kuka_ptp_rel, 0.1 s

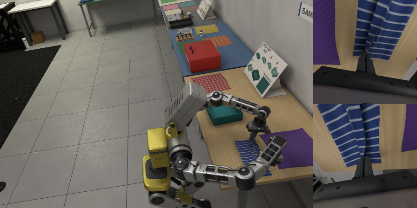R joints 101 32 -100 73 -69 100 -46, 487 -186 829, -26 1 -97, 97 -3 -26, 2. L joints 104 5 -108 51 -59 97 -49, 510 50 830, -26 0 -97, -97 3 26, 2. Torso joints 228. Base. Camera 12 -1025 2006, -4 80 -59, 99 -7 -15

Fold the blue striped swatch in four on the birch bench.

R: PTP_REL {A1 -0.19, A2 -0.65, A3 0.00, A4 -1.40, A5 -0.17, A6 0.14, A7 -0.74}
R: GRIP(5.4)
L: PTP_REL {A1 -0.54, A2 -1.43, A3 -0.04, A4 -3.35, A5 0.01, A6 1.27, A7 -1.57}
L: GRIP(0.0)
